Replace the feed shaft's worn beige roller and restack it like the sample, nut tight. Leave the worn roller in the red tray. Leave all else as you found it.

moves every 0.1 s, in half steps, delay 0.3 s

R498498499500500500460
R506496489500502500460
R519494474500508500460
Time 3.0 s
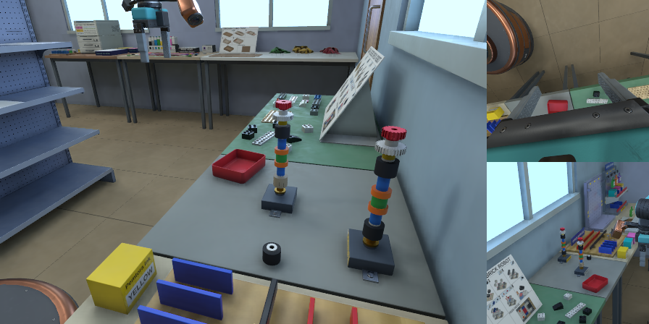C525 R436520470500600500528500596110

R540490451500514500478
R561486429500520500500
R576482414500524500500
R584480404501526498500
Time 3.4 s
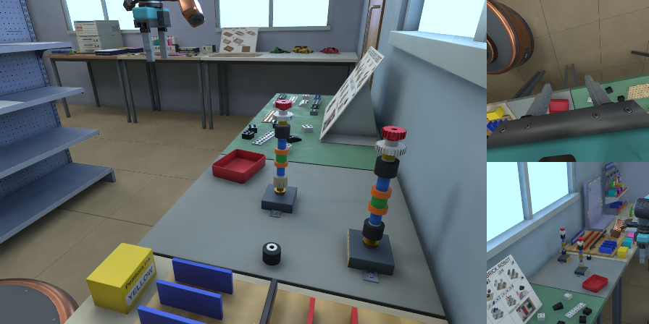C525 R438520468500600500530500595060

R583480402501528498500
R583482402498528499500
R585486403498528499500
R586488404498526499500
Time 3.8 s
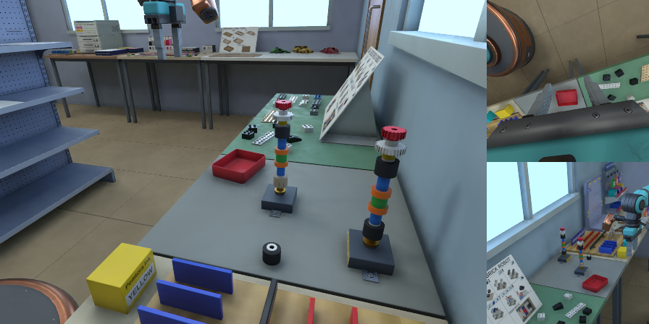C525 R451517454500600501543500590060

R585490403498524499500
R585492403498524499500
R585496403498524499500
R585498403501522498500
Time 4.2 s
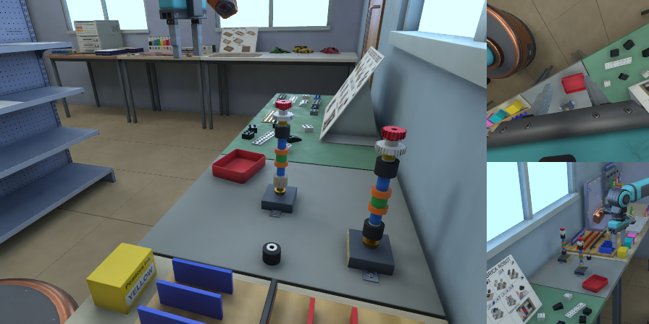C525 R466515438500600500557500582060

R585498403501522498500
R585496403499522497500
R585496403498522499500
R585498403498522499500
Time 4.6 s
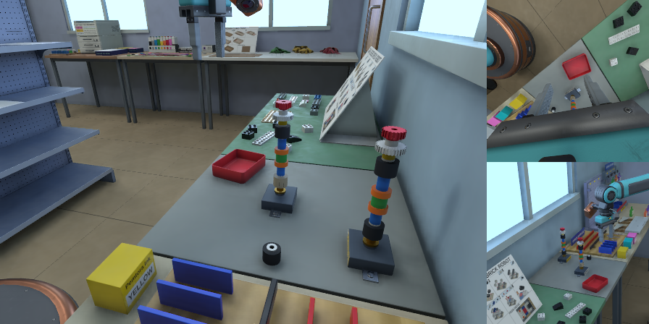C525 R481515421499600501568500574060

R585498403498522499500
R586496401498524499500
R585496403498524499500
R585498403500522500500
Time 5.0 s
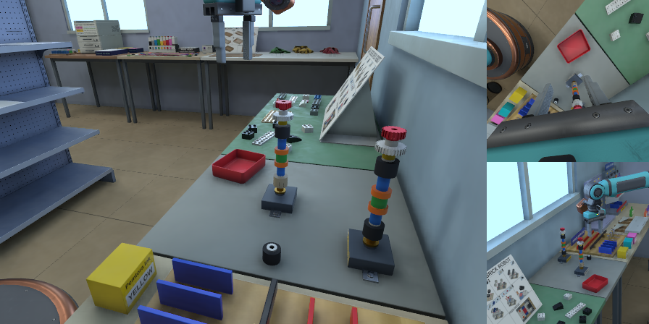C525 R496515405500600501577500564060

R574498415500518500500
R559498429500516500500
R536498454
R517496477
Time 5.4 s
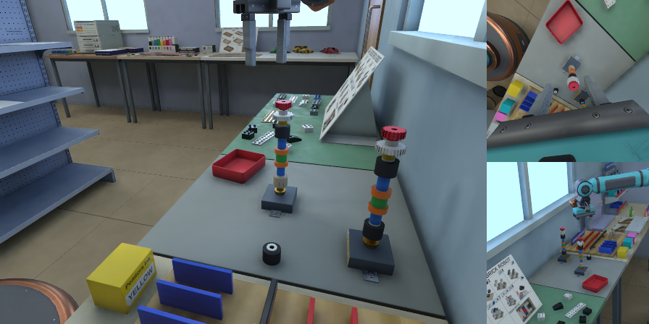C525 R511515388499600500585500553060

hold
hold
hold
hold
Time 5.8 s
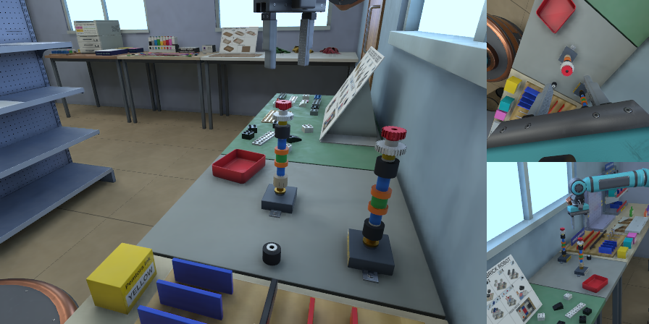C525 R517515381499600501588500548060

hold
hold
R495494497
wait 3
R498500499500502500500
R496508498500508500500
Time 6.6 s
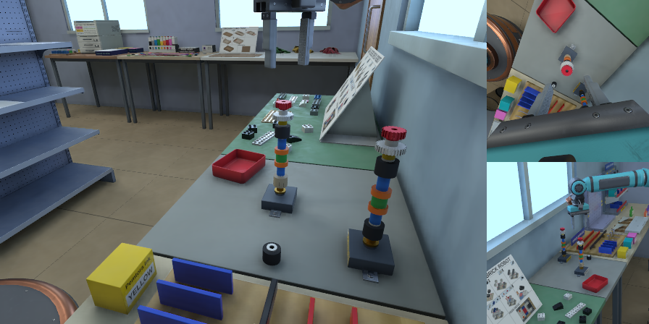C525 R517515381499600500588500548060

R496518498498518499500
R496534500498530499500
R494544499501538498500
R494544499501536498500
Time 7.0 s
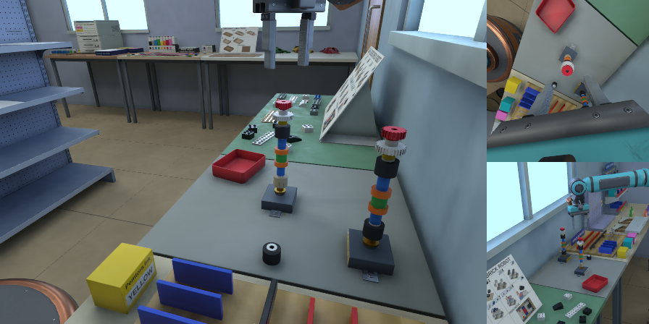C525 R517516381499600500589500546060

R495534497500536500500
R496518500500564500500
R497508501500600500500
R498500499500628500500
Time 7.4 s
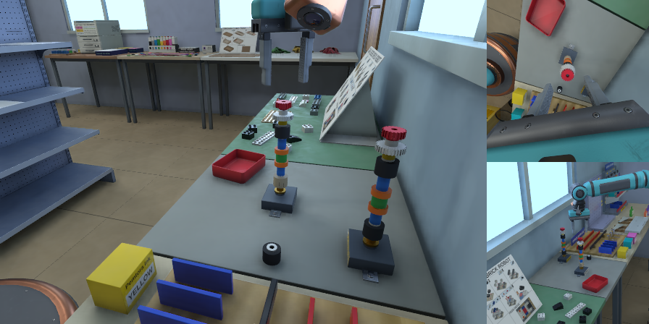C525 R517523381500600500596500527060

R496498498500638500500
R498496499500640500500
R498496499500634500500
R498496499500594500500
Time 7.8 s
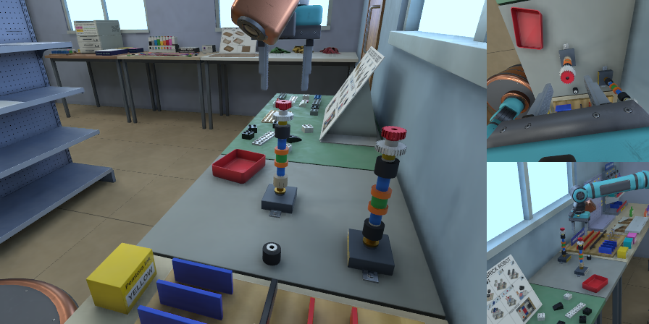C525 R516525381500600500595500470060

R499498497502550501500
R496498498
hold
hold
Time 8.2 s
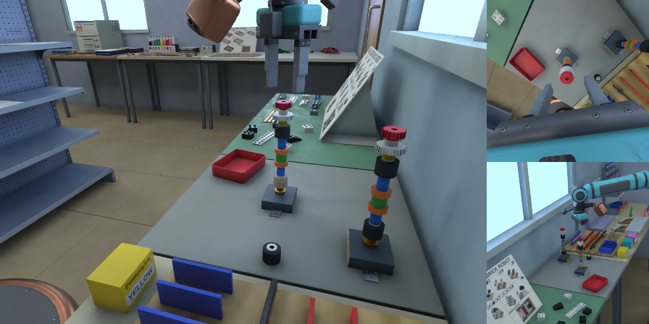C525 R517525381500600499553499415060

R497516501500498500479
R497534501
R497544501
R497538501
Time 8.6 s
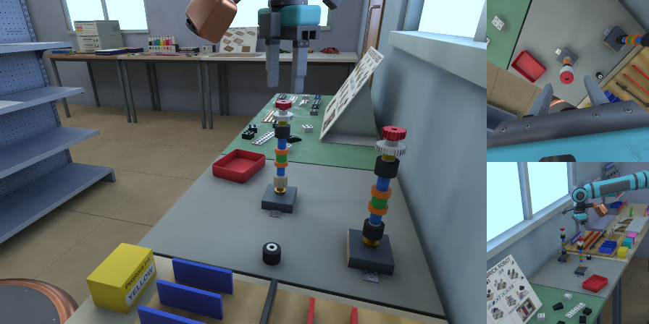C525 R516525381500600500550500414058

R497522501
hold
hold
hold
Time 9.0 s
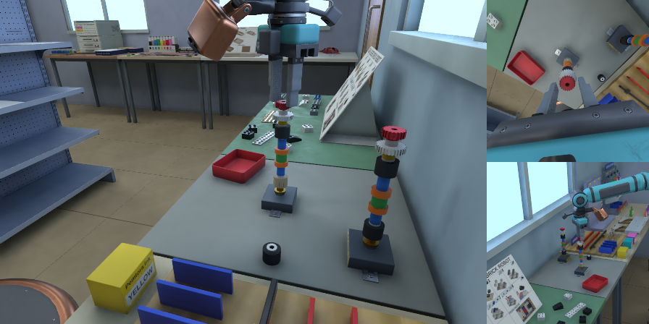C525 R516532381500600500551500414039

R496502498
R497508496
hold
hold
R498498499
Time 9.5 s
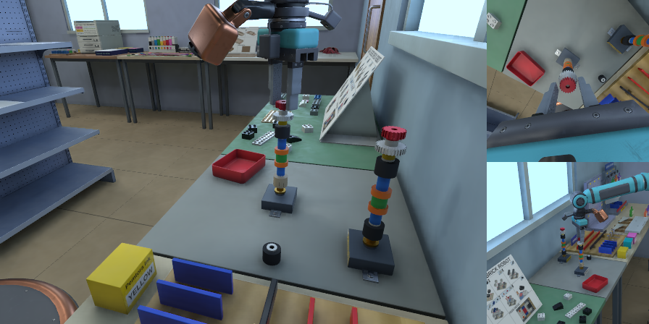C525 R516533381500600500551500414039

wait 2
R498496499500454500461
R498496499500408500500
R498496499500370500500
R498496499501360498500
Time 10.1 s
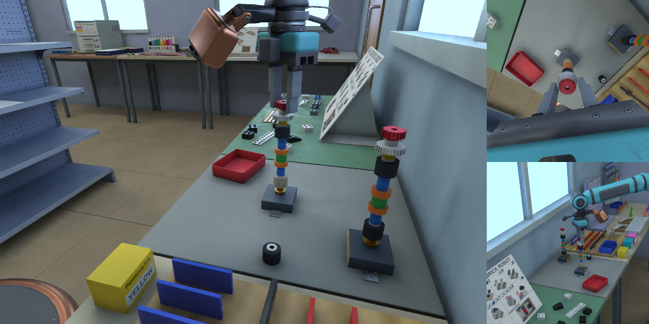C525 R516534381500600500551500414039

R498496499501358498500
R498496499501358498500
R496496498501360498500
R496496498501360498500
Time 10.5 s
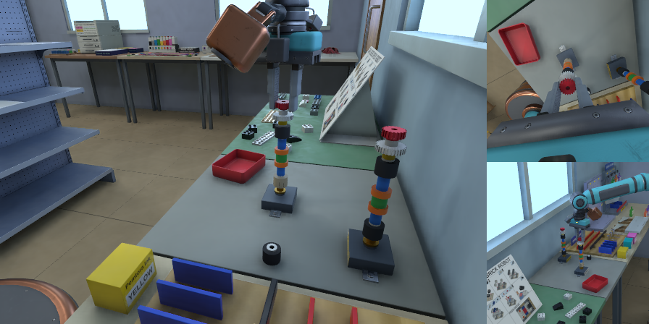C525 R516534381499600500592501460028

R496496498501360498500
R496496498501358498500
R496496498501358498500
R496494498503360499500
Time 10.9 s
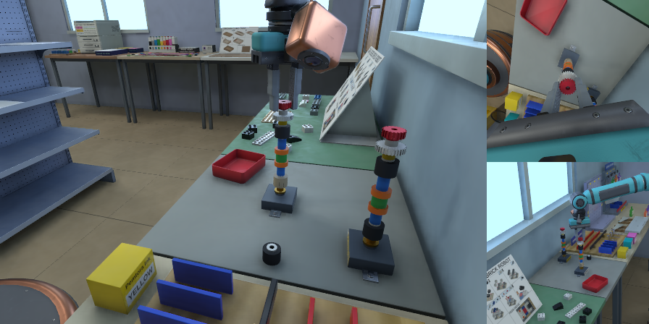C525 R516534381499600500591501541027

R496494498502360501500
R496494498502360501500
R496494498502360501500
R496494498502360501500
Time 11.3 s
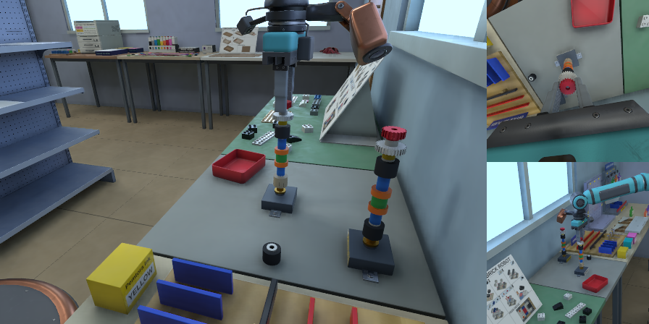C525 R517534381500600499530500595027

R496494498502360501500
R496494498502358501500
R496494498501358503500
R497494496499360502500
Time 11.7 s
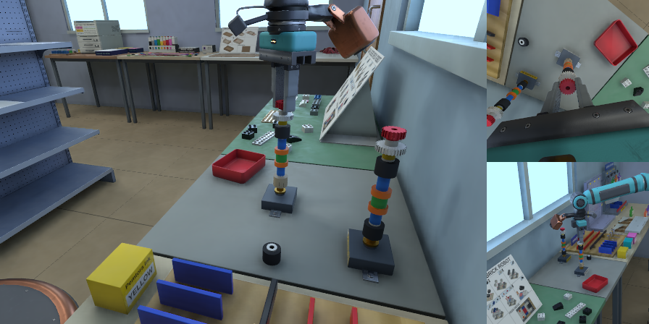C525 R517534381500600499459501591027

R497494496499360502500
R497494496499360502500
R497492496499360502500
R497492496499360502500
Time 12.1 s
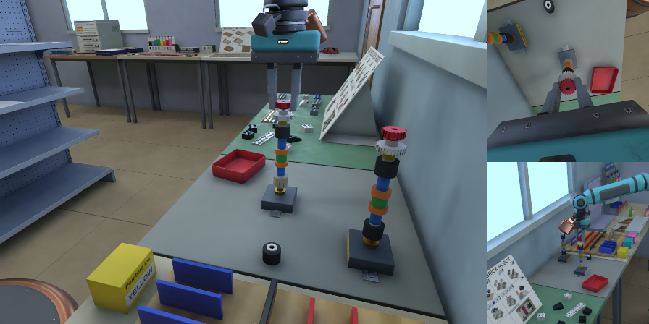C525 R516534381501600500402501520027

R497492496499360502500
R497492496497360501500
R497492496498360499500
R497492496498366499500
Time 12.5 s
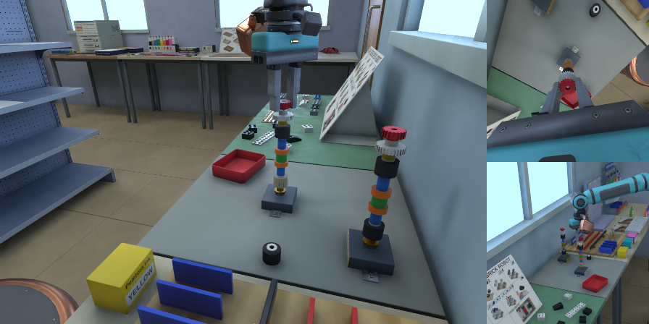C525 R516534381500600501420501441027

R497492496498406499500
R497492496498450499500
hold
hold
